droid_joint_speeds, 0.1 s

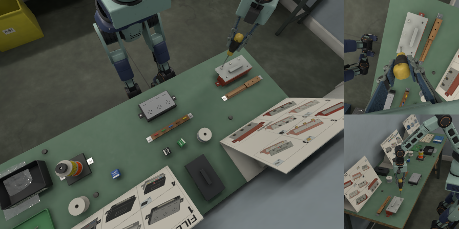R joints -42 27 -11 107 7 47 -94, 423 257 213, 0 0 -100, 85 52 0, 31. Torso joints 373. Base. Camera 681 -218 701, -26 21 -94, 52 85 5

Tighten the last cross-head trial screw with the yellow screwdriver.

[-0.43, 0.02, -0.53, 0.09, 0.34, -0.01, 1.77, 0.82, 0.006, 0.000, 0.000, 0.00]
